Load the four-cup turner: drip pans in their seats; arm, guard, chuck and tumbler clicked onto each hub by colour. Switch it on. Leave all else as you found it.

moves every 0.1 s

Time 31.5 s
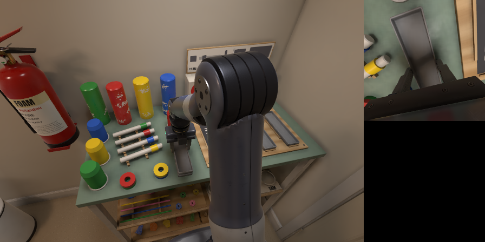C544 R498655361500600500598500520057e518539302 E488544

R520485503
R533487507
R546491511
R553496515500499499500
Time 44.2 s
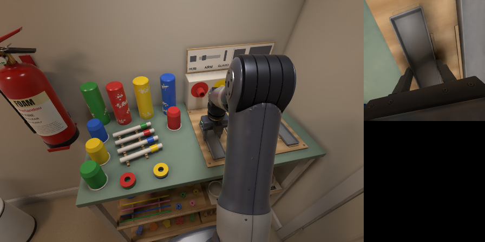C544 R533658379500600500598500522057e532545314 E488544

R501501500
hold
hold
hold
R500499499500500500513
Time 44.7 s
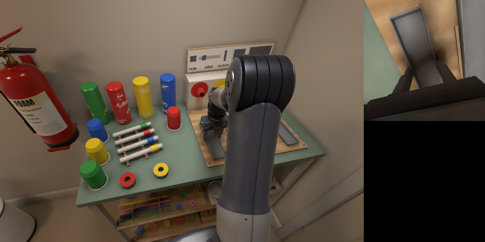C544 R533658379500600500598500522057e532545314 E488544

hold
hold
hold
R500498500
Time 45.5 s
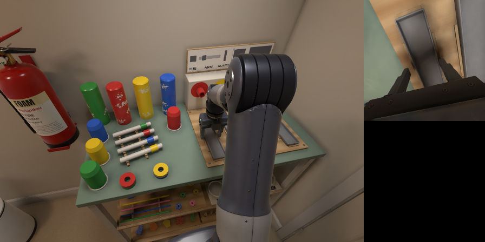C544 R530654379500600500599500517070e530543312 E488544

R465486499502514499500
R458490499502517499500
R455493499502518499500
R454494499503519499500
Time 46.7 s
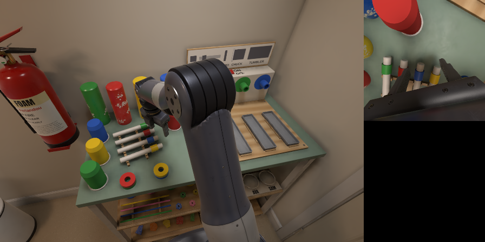C544 R472645378508599509579499439070e505546309 E488544

R451493499504521501500
R452493498504521501500
R457495498504518501500
R464496499504515501500
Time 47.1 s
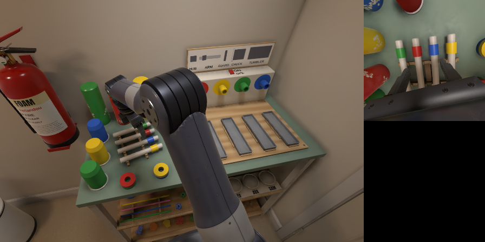C544 R452642377511599512558504418070e494551310 E488544

R474499499503512501500
R480501499502510501500
R489502500
R496502500501502501500
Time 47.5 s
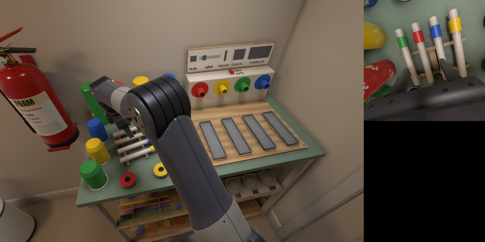C544 R443643377513598514546507411070e489555311 E488544

hold
R501500499500500500500
hold
hold
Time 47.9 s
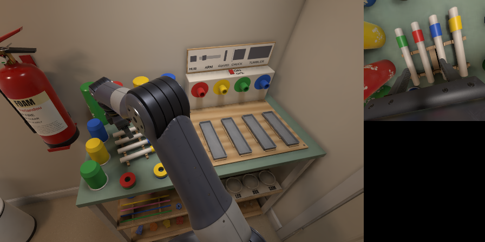C544 R442644377513598514545507411070e488555311 E488544

hold
hold
R502498500
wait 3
R502500499500500500468
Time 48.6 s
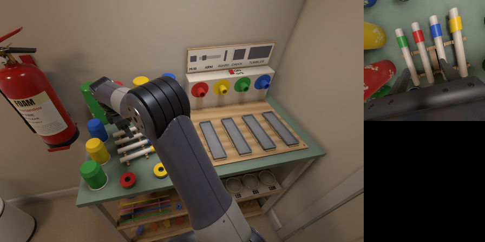C544 R442643377513598514545507411070e489555311 E488544

R502501499
R502501500
R501502500
R502504500
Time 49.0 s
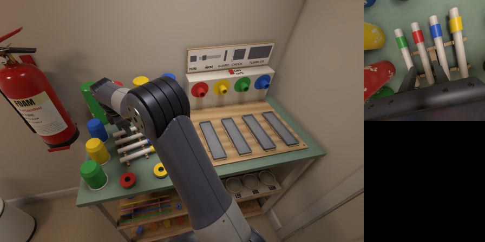C544 R442644378513598514545507411038e489555311 E488544

R502506500
R502506500
R502507500
R503508501
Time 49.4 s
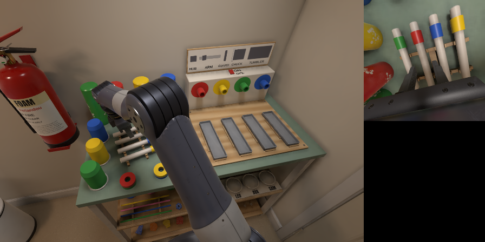C544 R443648378513598514545507411038e488556312 E488544

R503510501500501501500
R502511501
R503512501
R503514501
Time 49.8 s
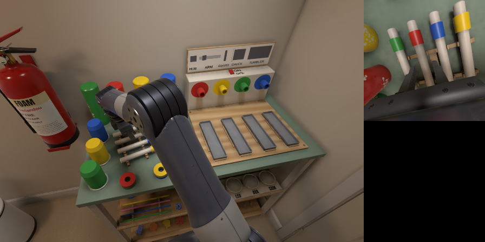C544 R444653379512598514544507411038e488558314 E488544

R503514501
R502513501
R502512500
R502508500
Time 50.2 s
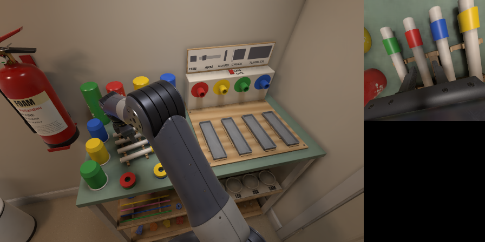C544 R444659379512598513544507411038e486560315 E488544

R501503500
hold
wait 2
R501499499500500500462
hold
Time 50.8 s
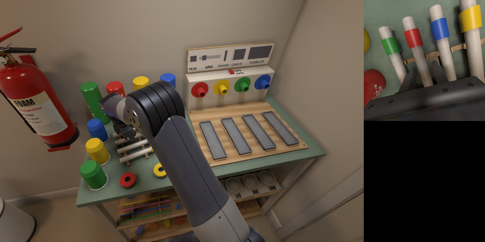C544 R444660379512598514544507411038e486560316 E488544

hold
hold
hold
hold
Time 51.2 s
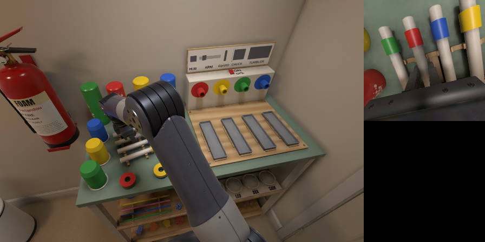C544 R444660379512598514544507411020e486560316 E488544

R502496500
R502491499
R504481499500498500500
R508471497500495500500
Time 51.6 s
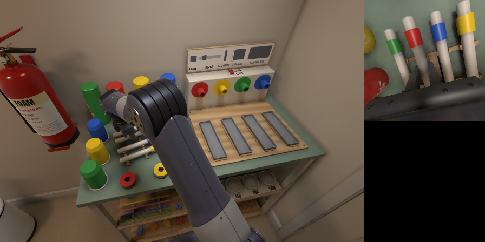C544 R445654379512598514546507412020e487558314 E488544

R516462496499490500500
R524456494499485499500
R532456494499481499500
R538462495498479499500
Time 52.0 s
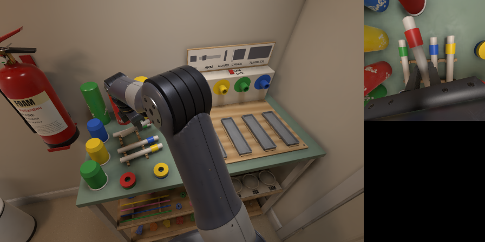C544 R456637377509598515566505425020e497548307 E488544

R541468498498479499500
R542475500499479499500
R543480501499479499500
R544485503500480499500
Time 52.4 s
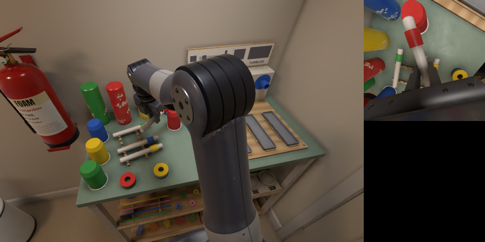C544 R472627377506599515584503446020e510540300 E488544

R545489505500481499500
R546492506500481499500
R546495507500481498500
R546498508500482498500
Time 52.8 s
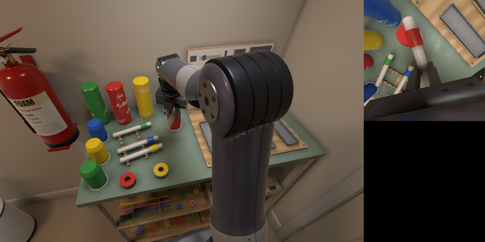C544 R493624380502599516597502475020e519537296 E488544

R547501510500482499500
R547504512500483499500
R547506513501483498500
R545507514501483498500
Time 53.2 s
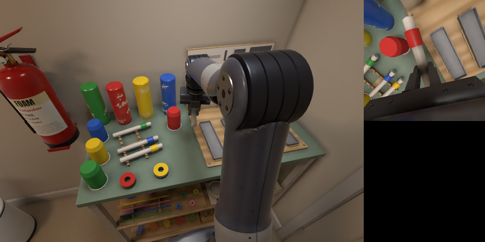C544 R513626385499599516600501501020e525536298 E488544

R542508515501485499500
R537509516501487499500
R529509515501490499500
R520507514501492499500
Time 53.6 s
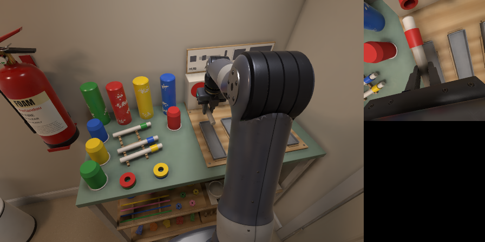C544 R527630392496599517598501518020e530539303 E488544

R512505511
R506502508500498500500
R501501504500499500500
hold
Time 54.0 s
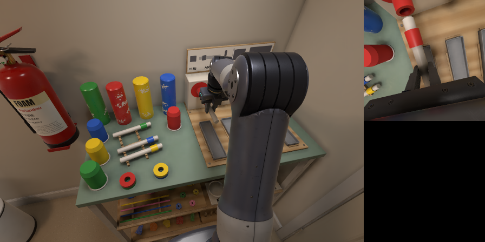C544 R529631395496599517598500522020e531541307 E488544

hold
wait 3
R499499499
hold
hold
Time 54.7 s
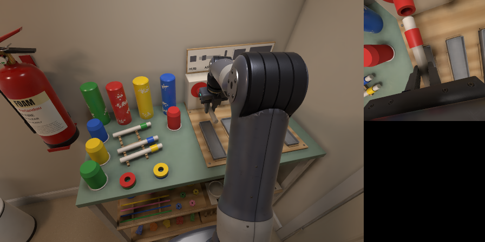C544 R529631395496599517598500522020e531541307 E488544

hold
R500500501
R500500503499501500500
R500500504
R500500504
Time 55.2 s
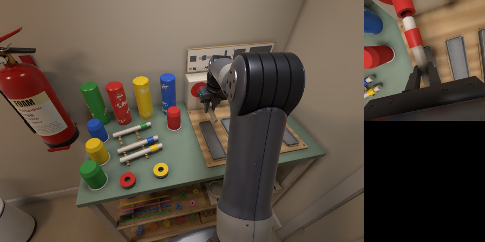C544 R529632396496599516598500521020e531541309 E488544

R499499505
R499499505
R499499506
R498499508
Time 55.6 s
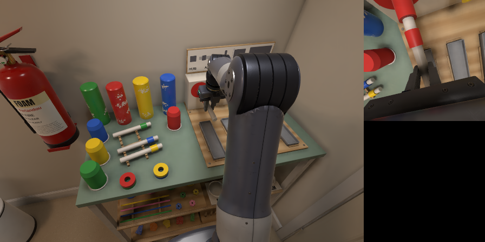C544 R529632399496599516598500521020e531543311 E488544

R498500509
R498499510
R498499510
R498499510
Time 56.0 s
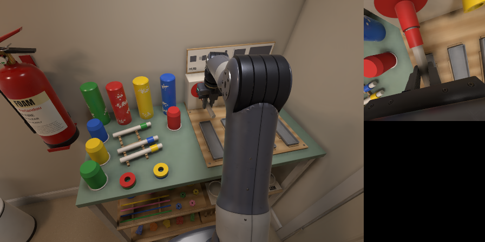C544 R527632403497599515598500521020e530545315 E488544

R498499510501500500500
R497499513
R497499514
R497499514
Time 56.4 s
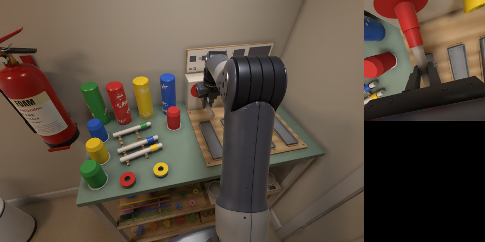C544 R527632405497599513598500521020e530546318 E488544

R497499515
hold
hold
R498499509
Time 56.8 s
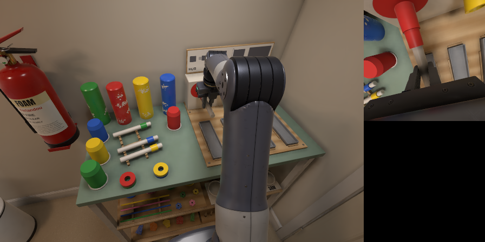C544 R527632405497599512598500521020e530547318 E488544

R499499503
R500499500
R500499499
R500499498
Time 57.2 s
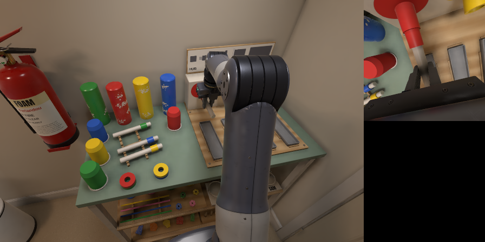C544 R527632403497599514598500521020e530545315 E488544

hold
hold
R500499499500500500500 B500500500
hold
hold
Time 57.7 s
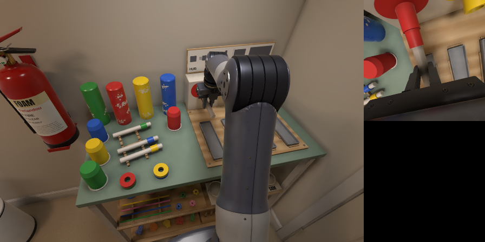C544 R527632403497599515598500521020e530545315 E488544

hold
R500499499500500500518
hold
hold
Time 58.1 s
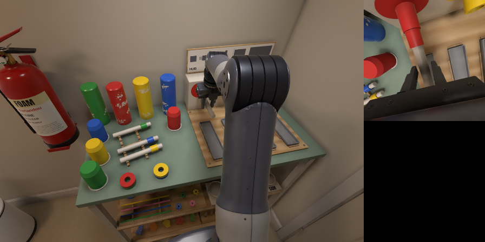C544 R527632403497599515598500521033e530545315 E488544

hold
R501498498
R501493495501501500500
R499486491501503501500
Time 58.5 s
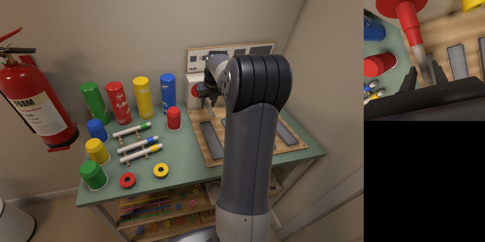C544 R527630402497599516598500520038e530544314 E488544

R495480486501506501500
R489480482500511501500
R480486479499516501500
R472493477499519501500
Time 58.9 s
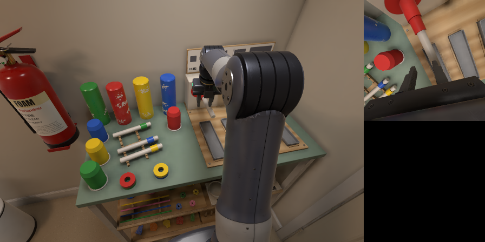C544 R521623395499599516600501501038e528540306 E488544

R468499477500520501500
R466503478500520501500
R465506479500519501500
R464508479500518501500
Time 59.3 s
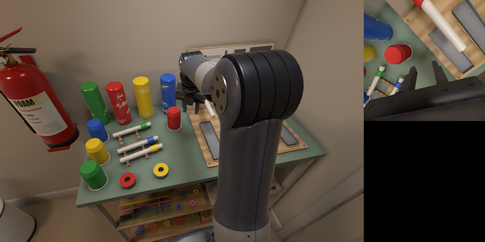C544 R508624387502599516597502475038e523537299 E488544

R463509478500518501500
R463510478500517501500
R463511478500517502500
R463511478500517502500
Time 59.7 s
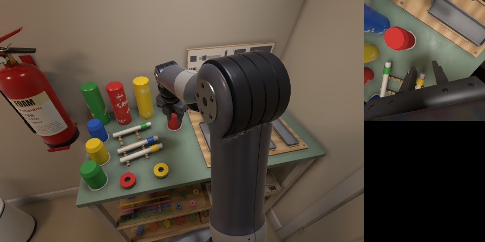C544 R490629376506599515586503448038e518537296 E488544

R462511478501517501500
R462511478501517501500
R462512477501517501500
R462512477501517501500
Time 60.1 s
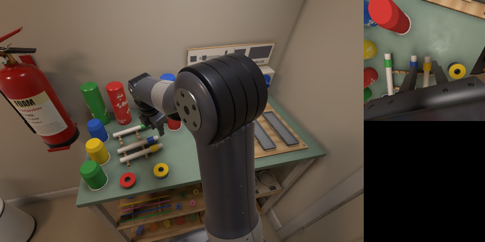C544 R473635366509598515570504428038e511538295 E488544

R461513477501517501500
R464512479501516501500
R469512482501514501500
R475510485501512501500
